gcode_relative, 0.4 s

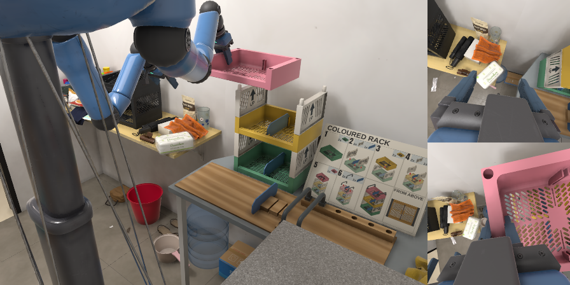R 713 119 1289, 46 2 -89, 2 -100 -1, 27. L 592 362 1171, 64 9 -77, 14 -99 0, 94. Base. Camera -413 -775 1624, 68 58 -45, 65 -76 0

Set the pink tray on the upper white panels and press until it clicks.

T1 G91 G1 X67.6 Y-59.6 Z-5.4 A0.3 B0.0 C-0.3 S0.0
